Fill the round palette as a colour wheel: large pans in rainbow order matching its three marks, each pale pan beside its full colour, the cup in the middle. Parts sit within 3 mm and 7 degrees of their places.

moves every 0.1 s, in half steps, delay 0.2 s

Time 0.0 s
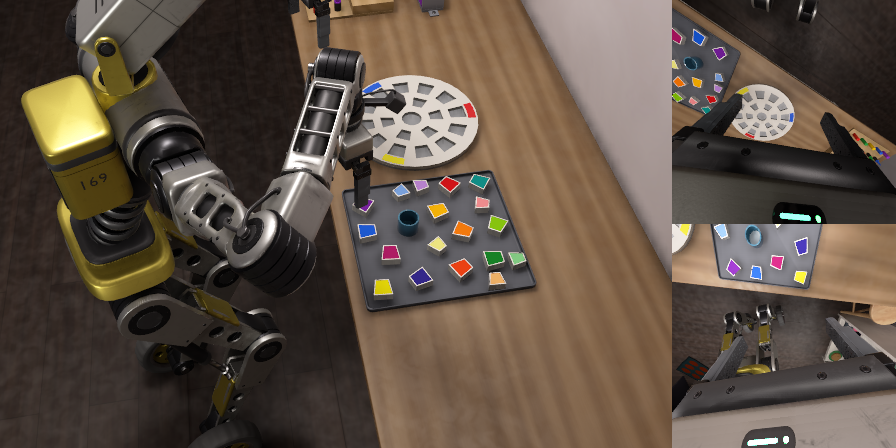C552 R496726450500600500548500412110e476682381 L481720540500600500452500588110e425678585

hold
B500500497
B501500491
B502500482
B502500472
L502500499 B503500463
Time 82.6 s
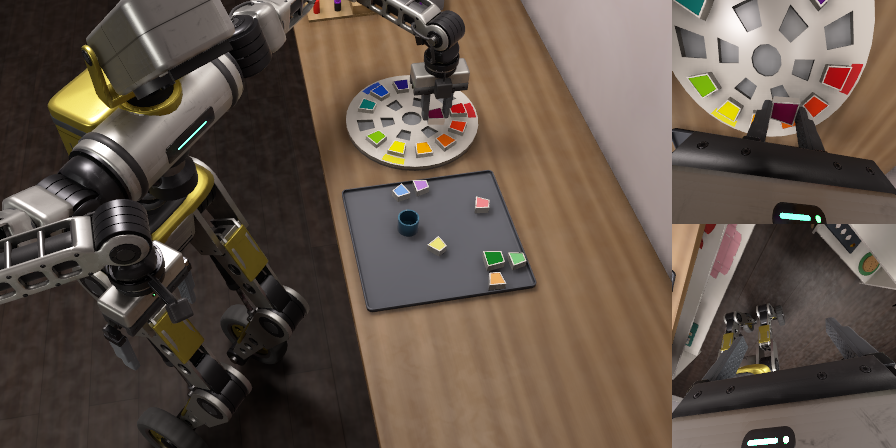C552 R434726381500600500448500414110e365682364 L547781550499600500596501527033e484719587

L524510572502458499500
L516508548502472499500
L510506523502486499500
L505502506
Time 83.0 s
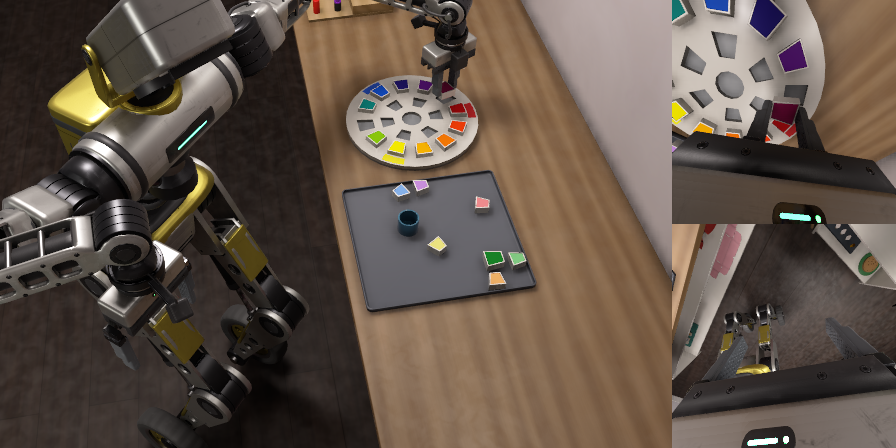C552 R434726381500600500448500414110e365682364 L553783569500600500579500561033e483719587

hold
hold
L499518498
L498534497
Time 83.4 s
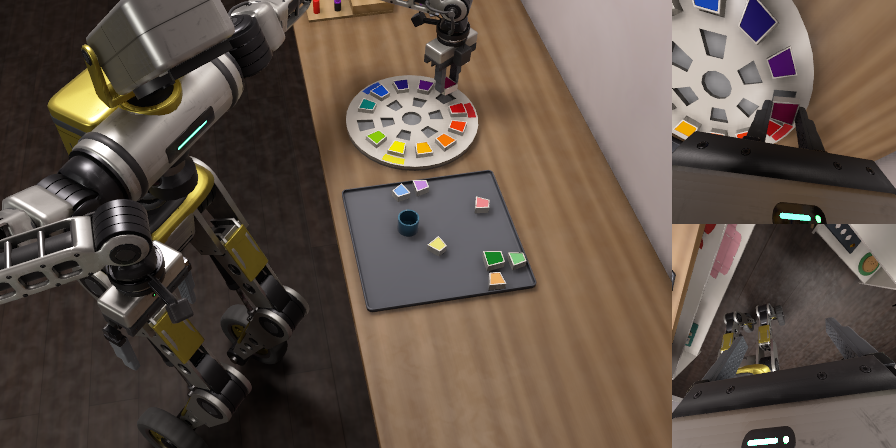C552 R434726381500600500448500414110e365682364 L553783571500600500577500564033e484719587

L499532498
L502522499
L500516500
L500510500500500500510
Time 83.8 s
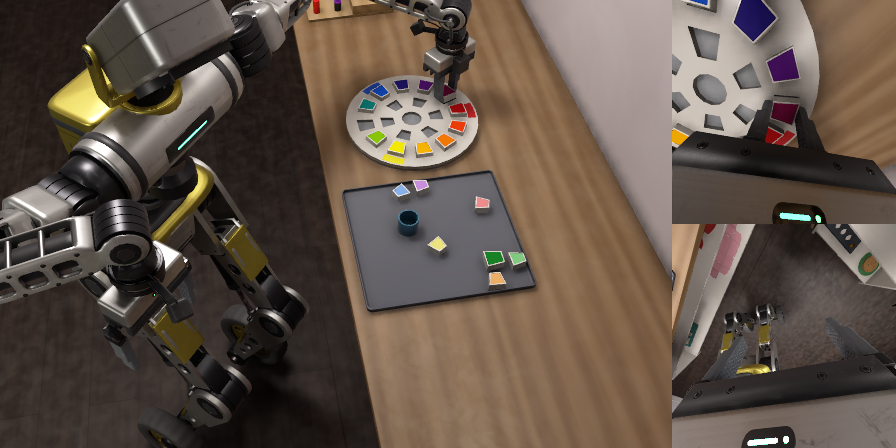C552 R434726381500600500448500414110e365682364 L553790571500600500577500564033e485719587

L500504500500500500508
hold
hold
hold
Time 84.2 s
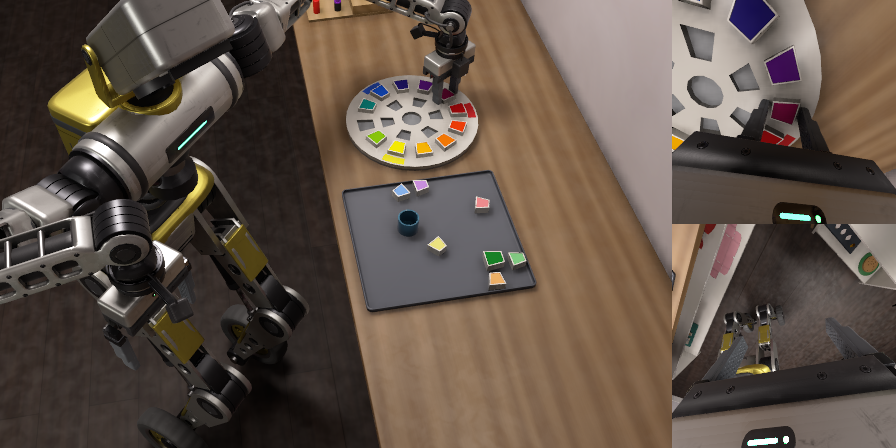C552 R434726381500600500448500414110e365682364 L553791571500600501577500564041e485719587

hold
L500484500
L500468497
L501464482500506500500
L505470464500512500493
L511480437500520500500
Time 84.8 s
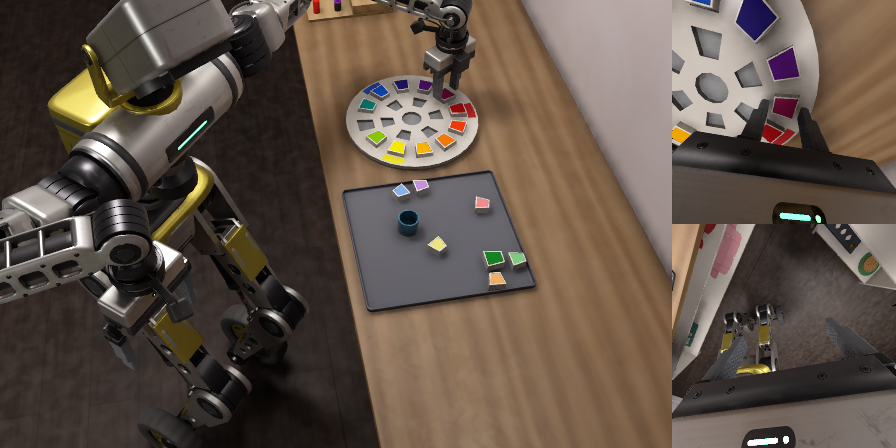C552 R434725381500600500448500414110e365682364 L553786569500600500578500563041e484719587

L514488415500526500500
L515494399500530500500
L516498391498532501500
L516500388498534501500
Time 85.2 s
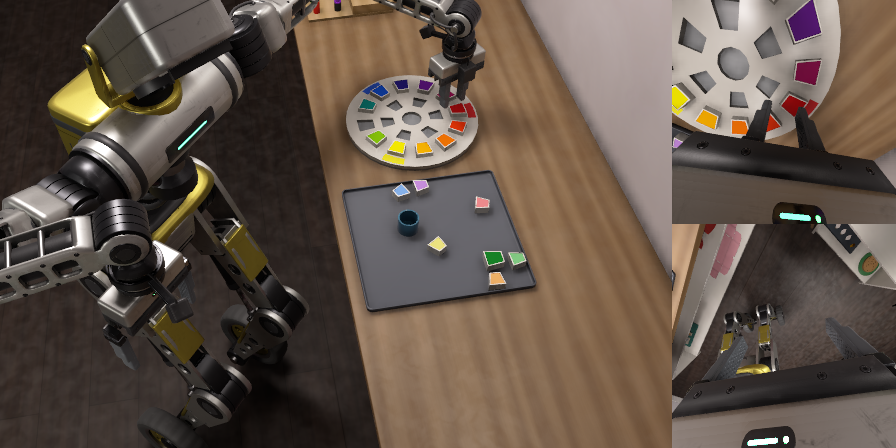C552 R434726381500600500448500414110e365682364 L556782551500600501588499547034e492715583

Re500500500 L516500388500536500500e562470446
L516500388500536500500
L518498387499534498500
L515502386500534500500
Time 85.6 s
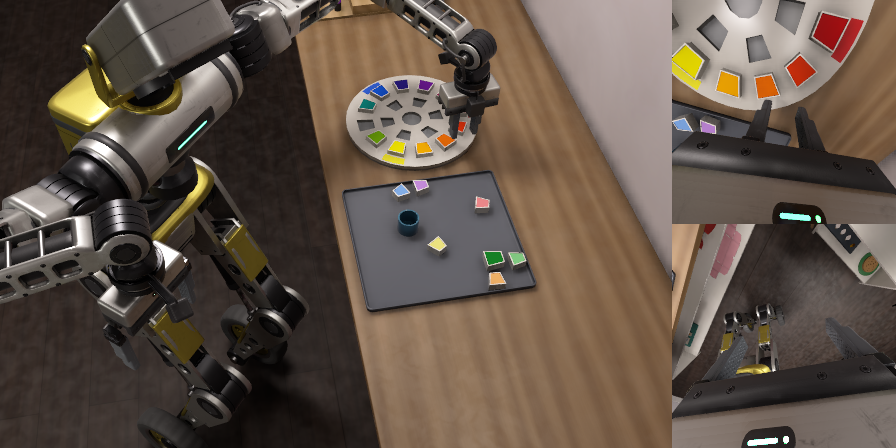C552 R434725381500600500448500414110e365682364 L560782526500600500598500521034e506709571

L516500388498534501500
L516502398498532501500
L515504409499528498500
L510504430499520498500
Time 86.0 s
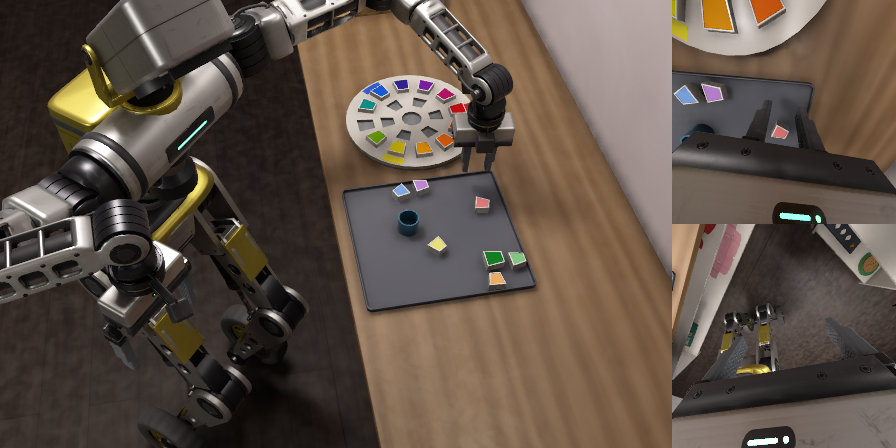C552 R434726381500600500448500414110e365682364 L563783502499600500600501496034e518707553

L505504454500514500500
L503502478
hold
hold
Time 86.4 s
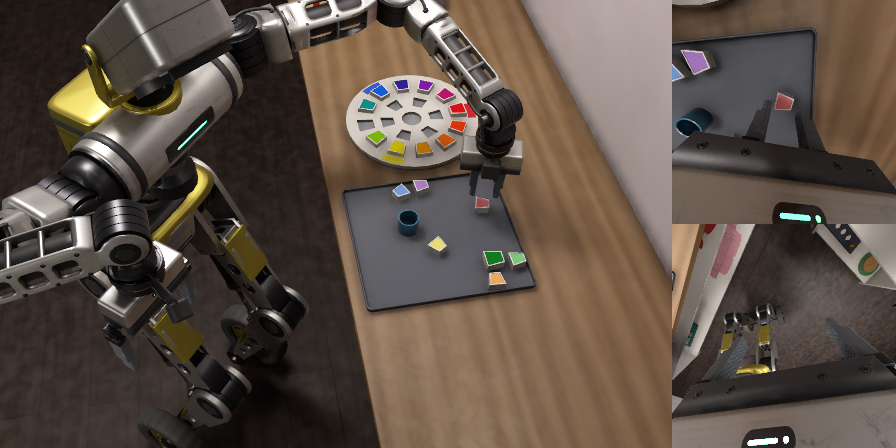C552 R434726381500600500448500414110e365682364 L565784491500600501599500484034e522707544

hold
hold
L500518500e502500493
L500536500
L500540500
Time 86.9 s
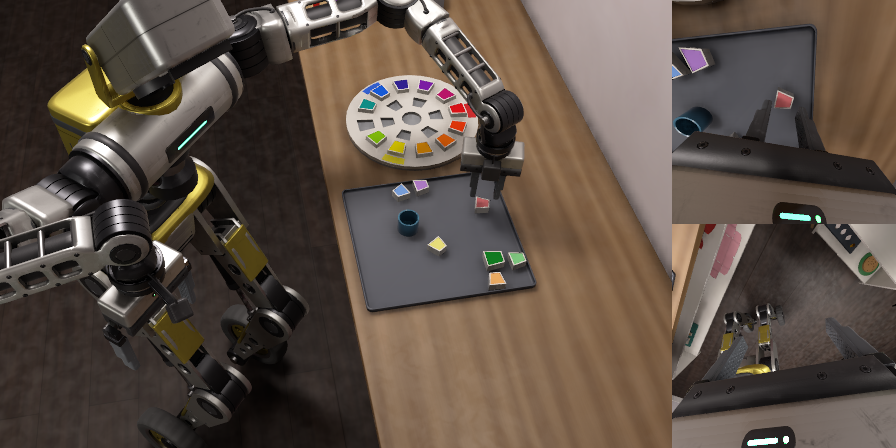C552 R434726381500600500448500414110e365682364 L565784491500600500599500484034e522707543

L498534501
L498518501
hold
hold
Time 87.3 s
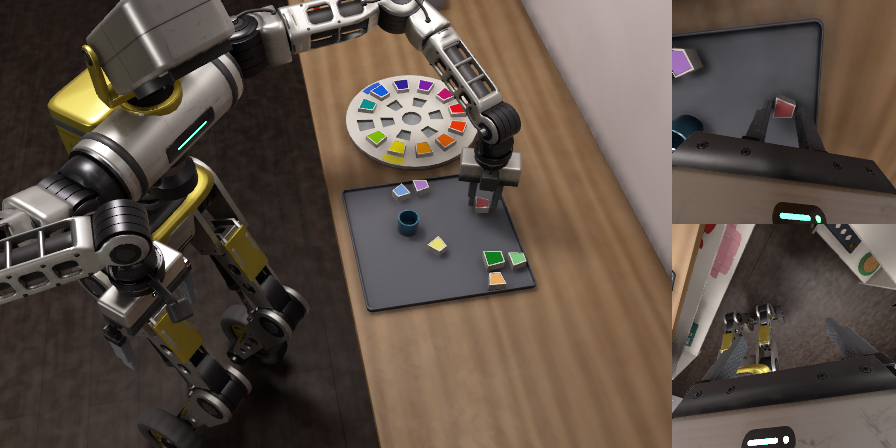C552 R434726381500600500448500414110e365682364 L565792491500600500599500484034e522710542

L500500500499500498489
hold
hold
hold
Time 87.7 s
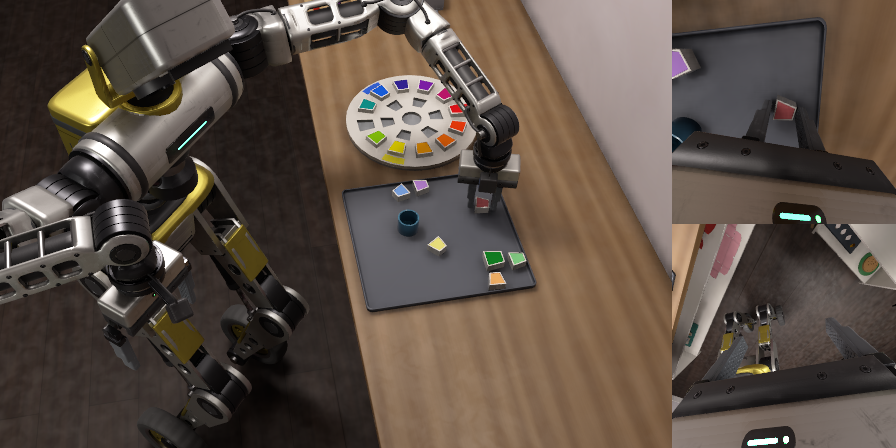C552 R434726381500600500448500414110e365682364 L565792491501600500599499484026e522710543

hold
L500500500500500500496
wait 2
L500478500
L498458501500502500500
L497454510500514500500
L494462522500528500500
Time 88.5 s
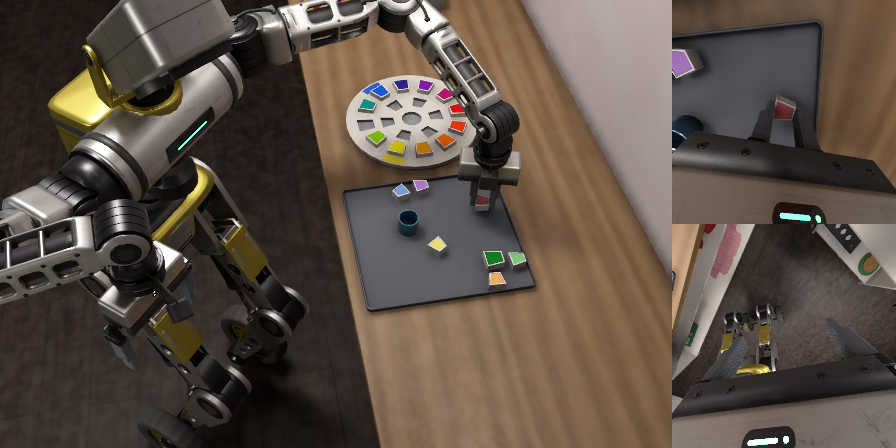C552 R434726381500600500448500414110e365682364 L565787491501600500599499484026e522708544

L490472540500546500500
L487482552501564502500
L482490563501578502500
L481496569500584500500
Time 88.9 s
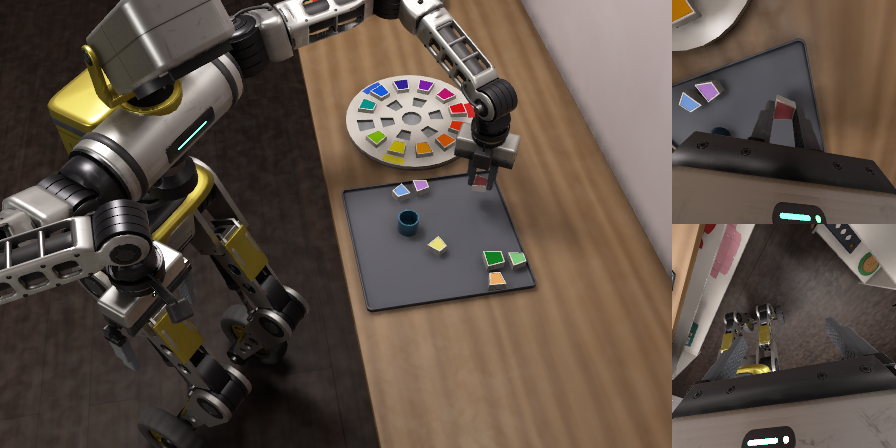C552 R434726381500600500448500414110e365682364 L562781499500600500587500451026e518706553

L481500572500586500500e464508559
L483500570501588502500e464504552
L481500572501590502500
L481500572500588500500
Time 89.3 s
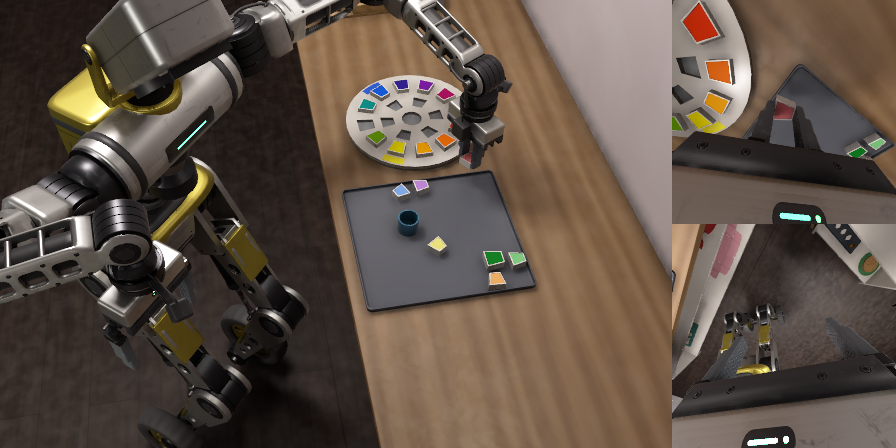C552 R434726381500600500448500414110e365682364 L558780515500600500540500408026e510708566

L481500572500588500500
L481502572500588500500
L483500570500588500500
L483500570503590500500
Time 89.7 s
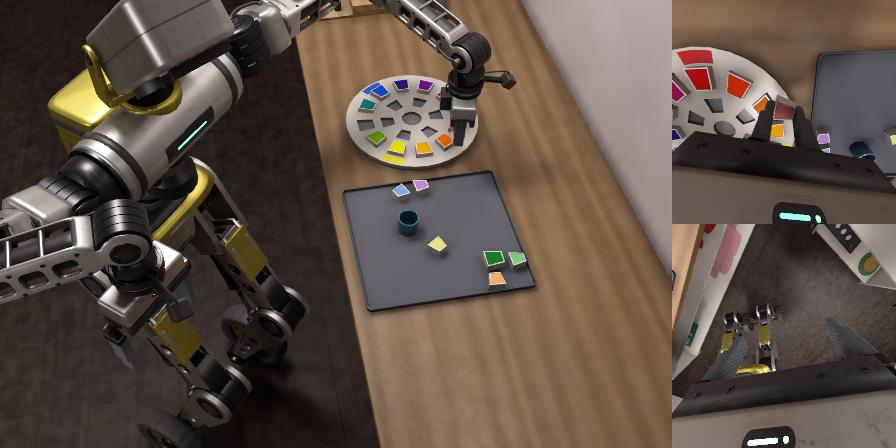C552 R434726381500600500448500414110e365682364 L554780531500600499473500404026e500712577

L481502572501590502500
L483504570500588500500
L483508565500580500500
L485510556500572500500e462518519
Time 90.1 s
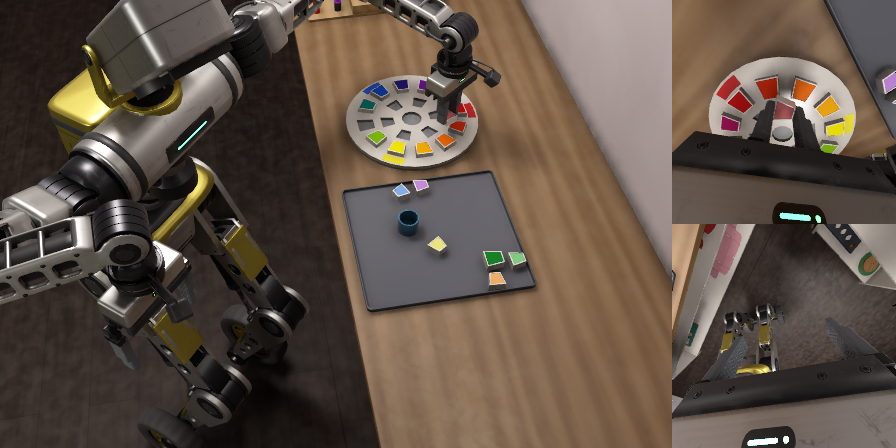C552 R434726381500600500448500414110e365682364 L550781546500600500419500442026e489716584

L488510544500556500500e472516513
L491510529500536500500e483510508
L496506515502518499500
hold
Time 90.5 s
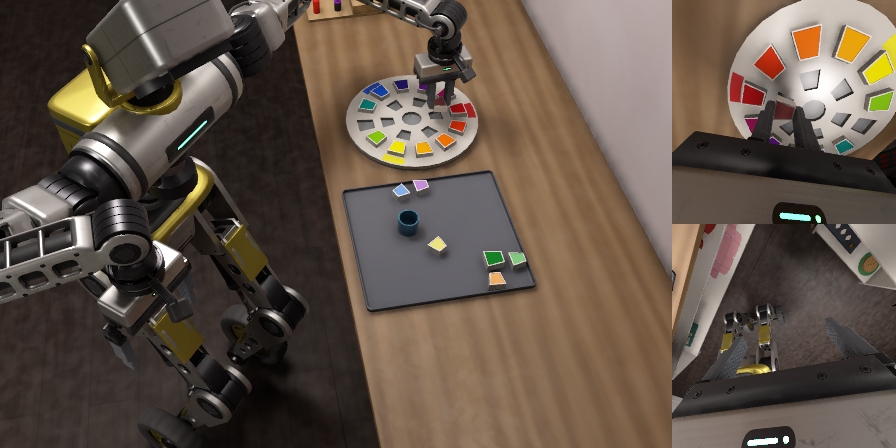C552 R434725381500600500448500414110e365682364 L547783556500600500402500480026e483719588

L502500499500502500500
hold
hold
L499516498
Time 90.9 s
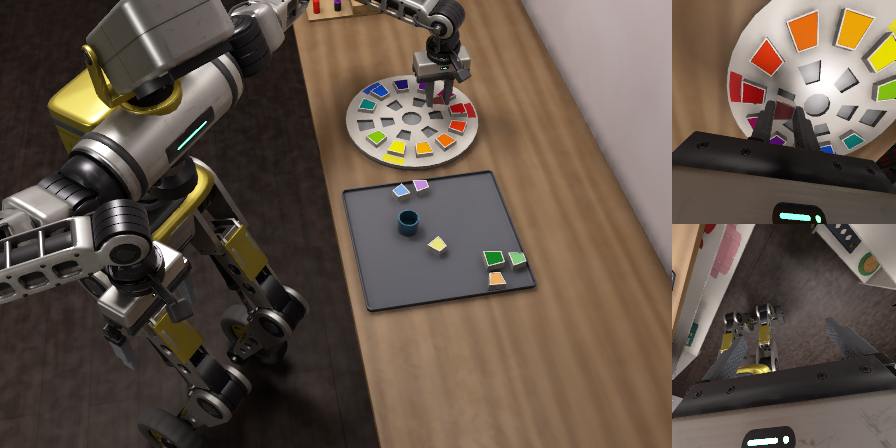C552 R434726381500600500448500414110e365682364 L547783557500600500401500483026e483720588

L496532498
L497532500
L498524501
L500516500
